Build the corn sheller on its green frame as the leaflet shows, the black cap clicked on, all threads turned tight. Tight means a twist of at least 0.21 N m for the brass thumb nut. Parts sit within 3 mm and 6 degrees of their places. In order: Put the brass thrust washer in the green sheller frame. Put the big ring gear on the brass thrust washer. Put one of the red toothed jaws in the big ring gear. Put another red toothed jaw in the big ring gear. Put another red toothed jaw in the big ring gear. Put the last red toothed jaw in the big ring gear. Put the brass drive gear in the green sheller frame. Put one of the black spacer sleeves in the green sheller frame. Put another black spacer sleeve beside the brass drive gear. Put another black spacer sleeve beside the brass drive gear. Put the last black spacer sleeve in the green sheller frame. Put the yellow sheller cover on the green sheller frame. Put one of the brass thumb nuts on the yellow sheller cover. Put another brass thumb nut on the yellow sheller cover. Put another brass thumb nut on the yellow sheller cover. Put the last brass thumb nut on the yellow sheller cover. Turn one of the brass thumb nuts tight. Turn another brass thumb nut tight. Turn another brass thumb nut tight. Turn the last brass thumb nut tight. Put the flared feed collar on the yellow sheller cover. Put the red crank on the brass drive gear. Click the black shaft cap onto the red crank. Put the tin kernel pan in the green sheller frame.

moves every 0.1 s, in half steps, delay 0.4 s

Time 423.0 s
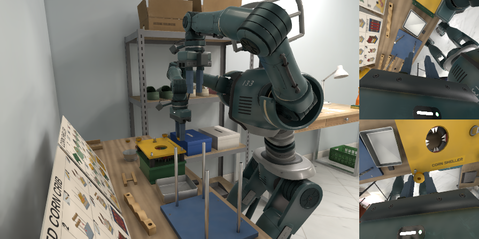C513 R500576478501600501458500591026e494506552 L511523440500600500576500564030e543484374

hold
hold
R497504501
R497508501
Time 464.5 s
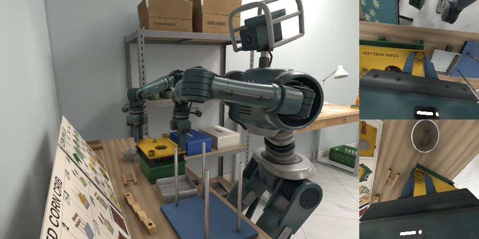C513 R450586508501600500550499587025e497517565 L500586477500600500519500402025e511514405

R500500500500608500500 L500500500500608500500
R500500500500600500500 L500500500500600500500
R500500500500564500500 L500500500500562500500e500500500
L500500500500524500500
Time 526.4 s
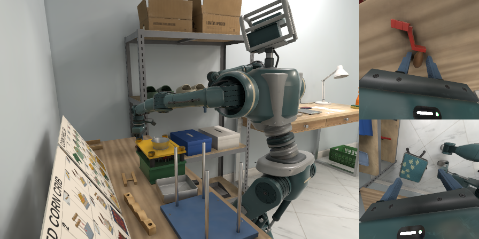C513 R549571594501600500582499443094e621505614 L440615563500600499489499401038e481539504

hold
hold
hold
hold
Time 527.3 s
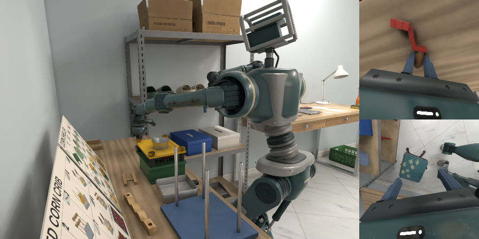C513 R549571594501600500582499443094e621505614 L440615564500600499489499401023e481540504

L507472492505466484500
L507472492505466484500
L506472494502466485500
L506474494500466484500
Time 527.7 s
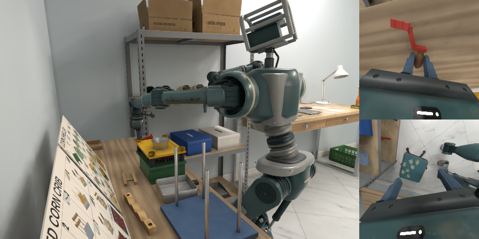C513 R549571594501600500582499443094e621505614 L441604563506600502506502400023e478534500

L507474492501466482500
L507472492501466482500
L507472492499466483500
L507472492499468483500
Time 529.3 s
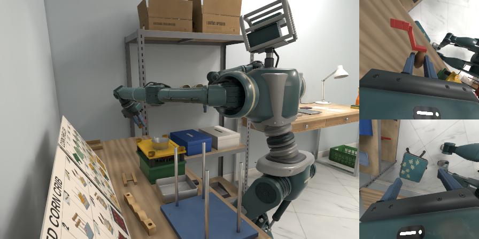C513 R549571594501600500582499443094e621505614 L447580557544587522583470454023e474529489

L506474490488472477500
L508474491488474477500
L508476491488474477500
L506478490488474477500
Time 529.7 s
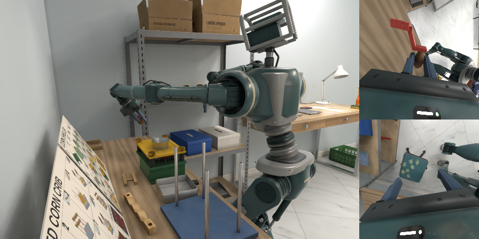C513 R549571594501600500582499443094e620505614 L448574555553581527585453476023e473527488

L508478486487476476500
L509480485485476475500
L508482486485476475500
L508482486485478475500
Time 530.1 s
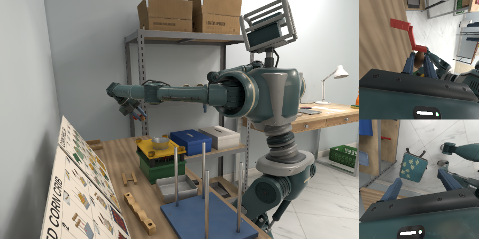C513 R549571594501600500582499443094e620505614 L450568553560573531578437498023e473527486

L509482485483478474500
L510484483483478474500
L509486482483480474500
L509488482483482474500
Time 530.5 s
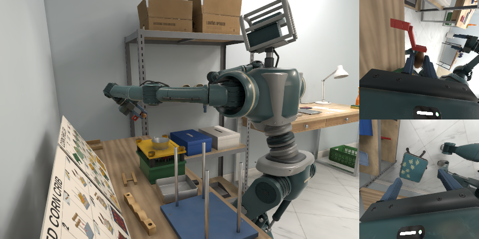C513 R549571594501600500582499443094e620505614 L451564550567565535563425519023e472527482

L510488483482482475500
L511488481480482474500
L511490478480482472500
L509492477480484472500
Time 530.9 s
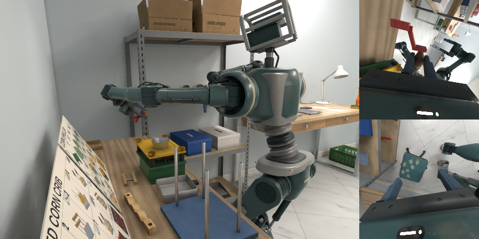C513 R549571594501600500582499443094e620505614 L453561546573556539542418538023e471528478

L509492477481484473500
L512492477481486473500
L512494477479486473500
L510496476477488472500
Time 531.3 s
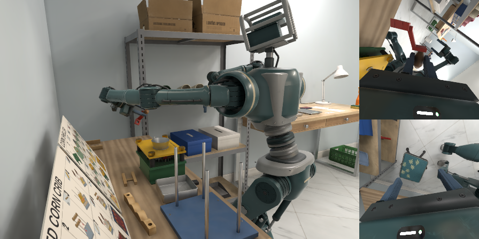C513 R549571594501600500582499443094e620505614 L456559542578546541519419555023e471529472

L511496474480488472500
L511496474480488472500
L511496474478490471500
L511498474477492472500e504498474
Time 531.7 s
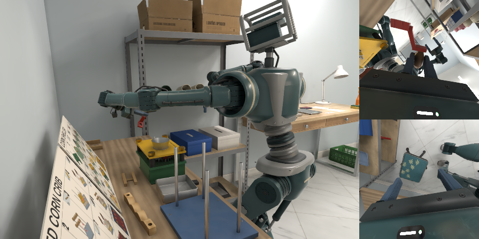C513 R549571594501600500582499443094e621505614 L458557537582537544496427569023e470531465

L511496474477492472500
L510494476478492471500
L510496476478494471500
L511498474477496472500
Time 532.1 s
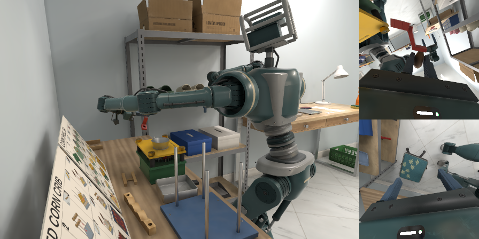C513 R549571594501600500582499443094e620505614 L461556531585525546475443578023e471532459

L511496474475496471500
L511496474476496470500
L511498474478498471500
L510506476479498473500
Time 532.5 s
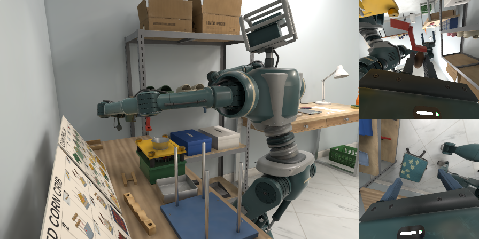C513 R549571594501600500582499443094e621505614 L463556525587515547460464585023e472533453

L508516479481500477500
L504524489489500487500
L501524498
L500514500
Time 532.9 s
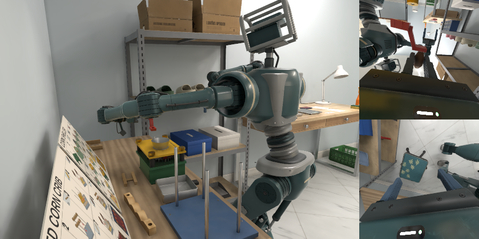C513 R549571594501600500582499443094e621505614 L465555520588505547454487588023e473534448

hold
L500500500
hold
hold
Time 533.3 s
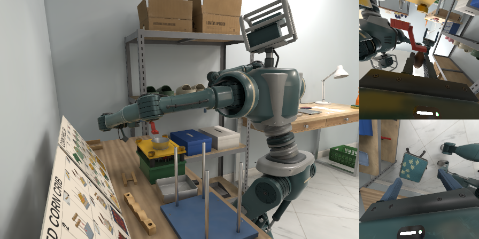C513 R549571594501600500582499443094e621505614 L466560518588500548452500588023e473536447

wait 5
L498504499
L497508498497502501500
L498514499
L500516500
L500516500
L500516500
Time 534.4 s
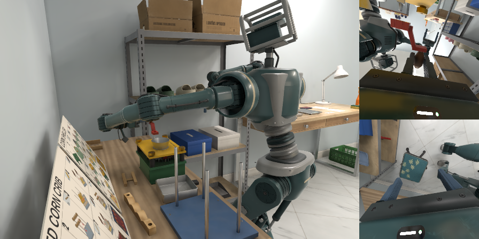C513 R549571594501600500582499443094e621505614 L466560518588500548452500588023e473536447

L500518500
L500516500
hold
L500502500
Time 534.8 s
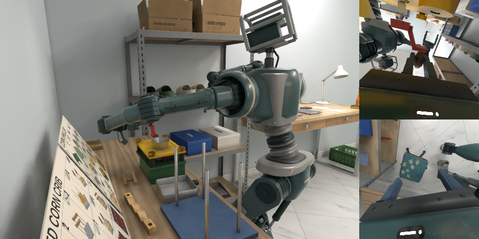C513 R549571594501600500582499443094e621505614 L466563517588501547453501588023e473537449

hold
hold
L500504500
L500508500
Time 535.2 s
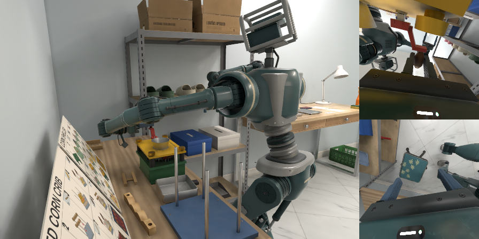C513 R549571594501600500582499443094e621505614 L466567517588501547453501588023e473538450

L500510500
L500510500500500500514
hold
L500502500
hold
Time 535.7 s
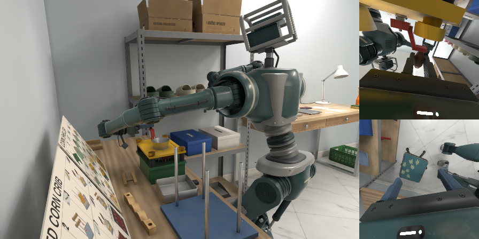C513 R549571594501600500582499443094e621505614 L466568517588501547453501588023e473539450

L500496500
L500474500
L502446501e501472482
L505422508
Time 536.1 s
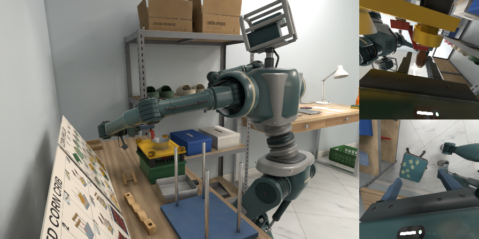C513 R549571594501600500582500443094e621505614 L465569517588501547453501588037e473539451

L508410514
L512408523
L517410531
L519408535
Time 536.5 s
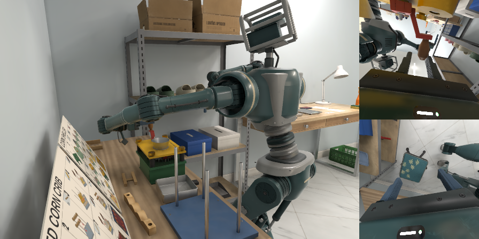C513 R549571594501600500582499443094e621505614 L466561518588501547453501588037e473536449

L519410535
L517412534
L517412534e495474516
L516424528e499470513
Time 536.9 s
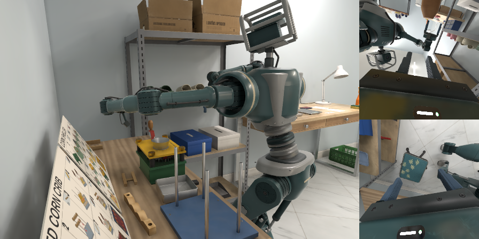C513 R549571594501600500582499443094e620505614 L469541523588501547453501588037e473530446

L513442522e496480514
L506468513e498496508
Le498498503
L498502499
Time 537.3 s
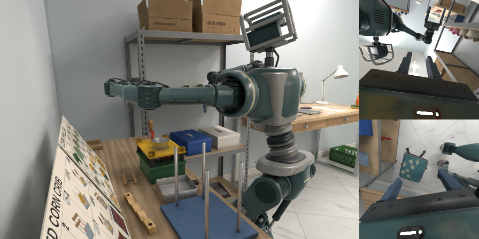C513 R549571594501600500582500443094e620505614 L473521531588501547453500588037e473525448

hold
hold
hold
B500499502
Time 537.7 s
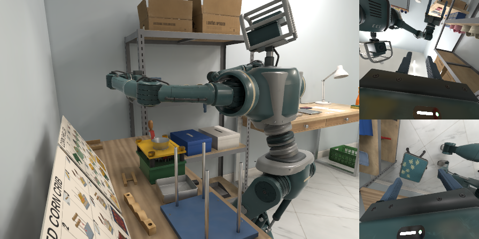C513 R549571594501600500582500443094e620505615 L474516533588501547453501588037e472523450

B499498509
B498495518
B498492528
B497489537
B496486545
B496484553
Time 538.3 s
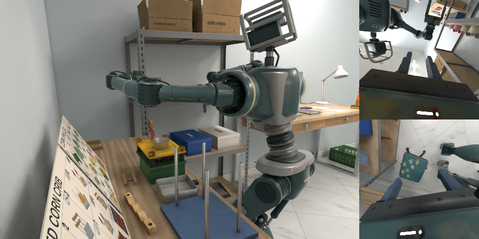C513 R549571594501600500583499444094e619505615 L474516532588501548452501588037e473523448

B496482560
B496480566
B495478571
B495478575
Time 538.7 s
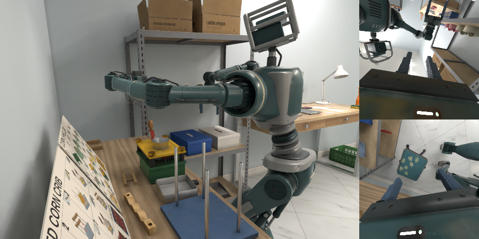C513 R543571590501600500589499454094e611505618 L475516520582501557443501582037e483523437

B494477578
B494476580
B495476581
B495476579
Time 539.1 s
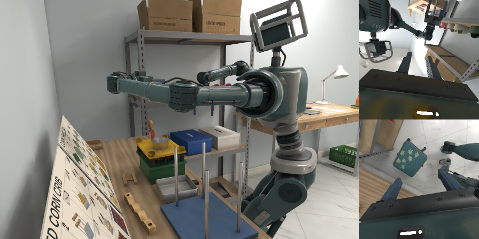C513 R533571581501600501596499472094e594505623 L480516499569501572428501569037e505523420

B495477578
B495478574
B495479569
B495480565
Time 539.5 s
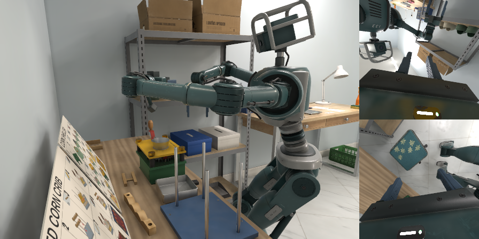C513 R523571568501600501600499496094e572505623 L492516476550501587413500550037e535523404

B496483559
B496485552
B497487544
B497489536
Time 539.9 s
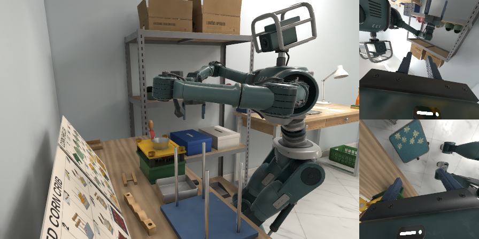C513 R517571553500600501598499519094e552505618 L507516456528501596404500528037e566523397

B498492527
B498495517
B499498508
hold
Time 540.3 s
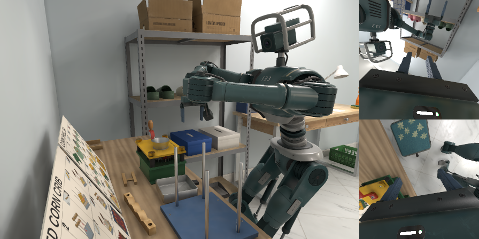C513 R515571542500600501594499535094e539505612 L521516445513501599401500513037e589523396

hold
L489496484486494501494
L477490468471486501500
L471486462467482501500
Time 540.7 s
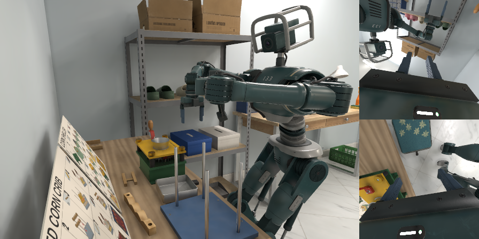C513 R515571539500600501592499540094e535505610 L527516442507501600400500507037e597523397

L470486461468482502500
L471492459468482502500
L474498457468480502500
L478506452467482504500
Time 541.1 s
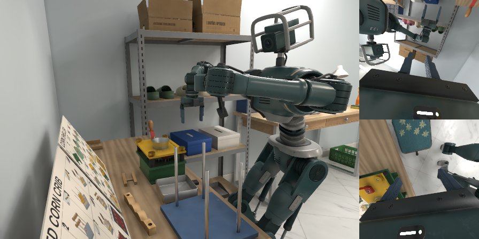C513 R515571539500600501592499540094e535505610 L524515439502511599400500502031e596520397

L483516446466484503500
L488532442465486500500
L494546436465490500500
L499554432464492502500
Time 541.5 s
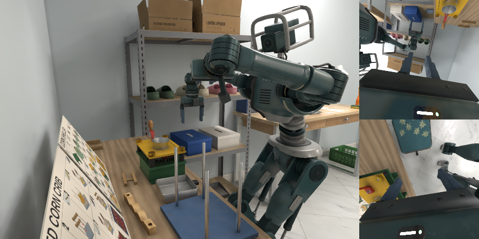C513 R515571539500600501592499540094e535505610 L518513429488535593401498488031e594515399

L501558431464492502500
L505560426462492501500
L508560423461494500500
L511562423462496498500
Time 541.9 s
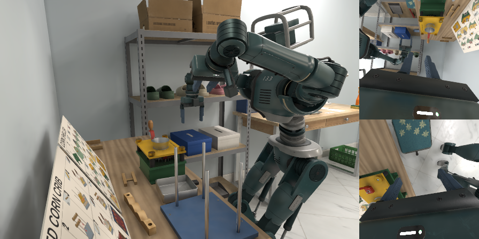C513 R515571539500600501592500540094e535505610 L515520416479558579402492479031e593511400

L515562423464498497500e516500496
L520564419463500496500
L526564418463502496500
L528568417463502496500
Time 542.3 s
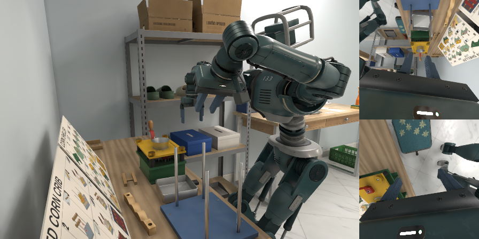C513 R515571539500600501592500540094e535505610 L516533400475577558404485478031e596512399

L527570419464504495500
L529574420465506493500
L530576422465506493500
L531578425467506492500
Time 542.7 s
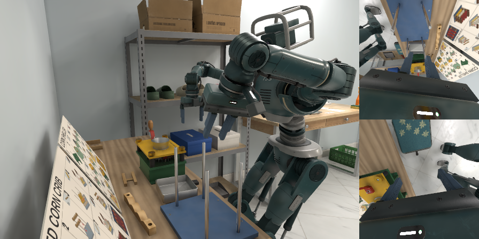C513 R515571539500600501592500540094e535505610 L521547383477591535403482482031e599513398

L532582426467508492500
L535584430470508492500
L533582433471508490500
L533584433471508490500
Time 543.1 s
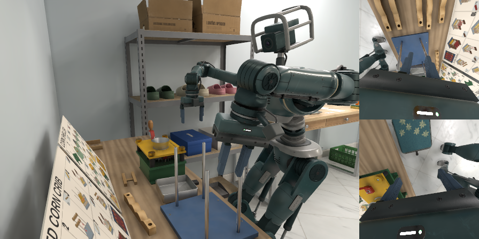C513 R515571539500600501592499540094e535505610 L527563365482598510402483491031e603517396

L531582437473510491500
L530576441476508490500e492518502
L527568446476508490500e485514502
L517544464484506493500
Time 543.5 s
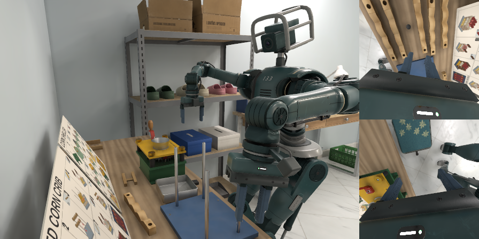C513 R515571539500600501592500540094e535505610 L535581349489599488401489501031e605522395

L512526479490502497500
L505510491
hold
hold
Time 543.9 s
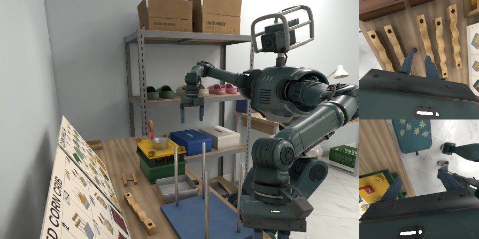C513 R515571539500600501592500540094e535505610 L542598336495595470400498509031e603526395

hold
hold
L500514504
L501528510501500498500
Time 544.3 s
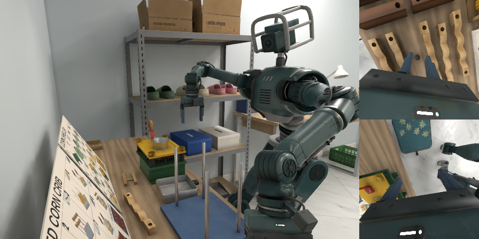C513 R515571539500600501592500540094e535505610 L543601333496594466401500510031e602527395

L501530510
L500526507
L501530503498500499500
L500532500
L500528500
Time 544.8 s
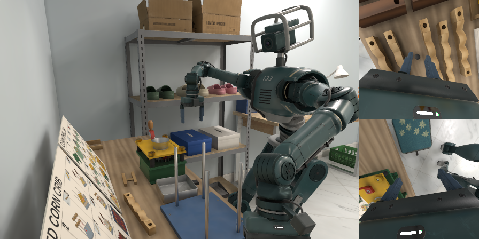C513 R515571539500600501592500540094e535505610 L543604334497594466401500511031e602528395

L499522502
L500512500
hold
hold
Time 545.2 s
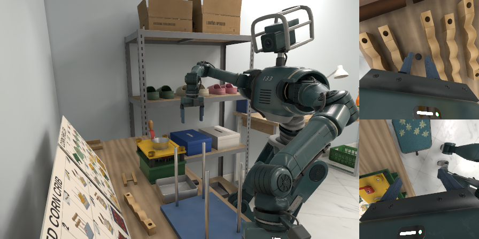C513 R515571539500600501592500540094e535505610 L543611335497594466401501510031e600530396

L500500500500500500469
hold
hold
hold
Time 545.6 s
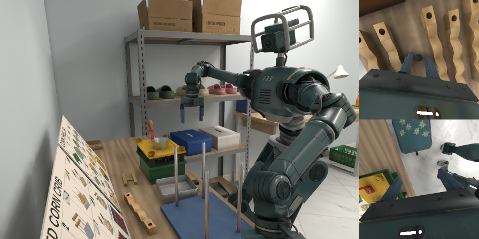C513 R515571539500600501592499540094e535505610 L543614335497594466401501510031e599532396

hold
hold
L500468504500502500500
L497436510503504499500
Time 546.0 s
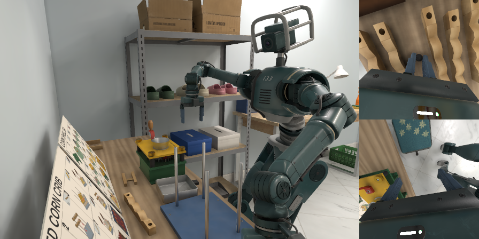C513 R515571539500600501592499540094e535505610 L543614335497594466401501510017e599532396

L490418524504512498500
L483412541505522496500
L479408548505526496500
L477408554505528496500
L474416559505528496500
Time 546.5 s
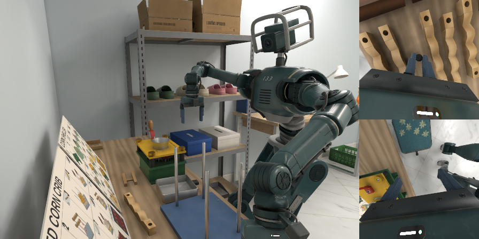C513 R515571539500600501592499540094e535505610 L543607336497594466401501512017e602529395

L469422568505530496500
L466436577507530497500e495478501
L462450587507530497500e491478504
L459468592505530496500e485484505
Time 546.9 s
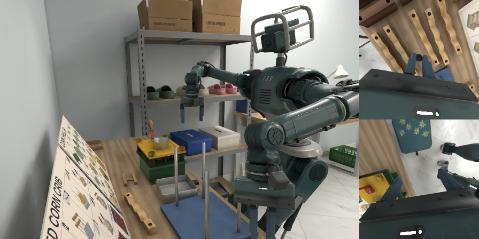C513 R515571539500600501592499540094e535505610 L538587346493595470405503530017e609523394

L457482596504530498500e481490505
L455492599505530499500e475488506
L457498600505528499500e467488508
L456500602504528500500e466488510
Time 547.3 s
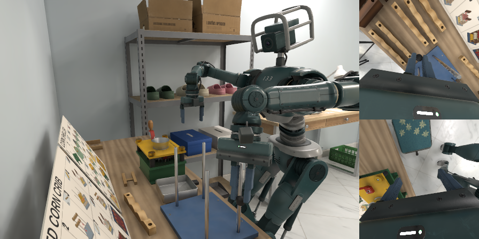C513 R515571539500600501592499540094e535505610 L531572363490597476414503551017e609519394

L456502602502528501500e462488513
L457500600502528501500e459488515
L457500600504528500500e455488517
L455500599503528502500e450488521
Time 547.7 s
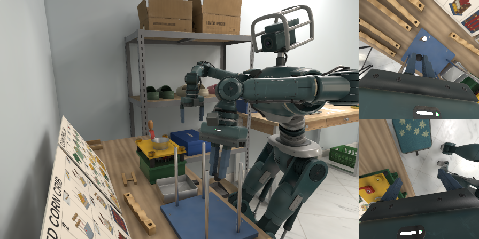C513 R515571539500600501592500540094e535505610 L521570385487597482428503569017e604516396

L456500602502528501500
L457500600502528501500
L457500600502528504500
L457500600502528504500
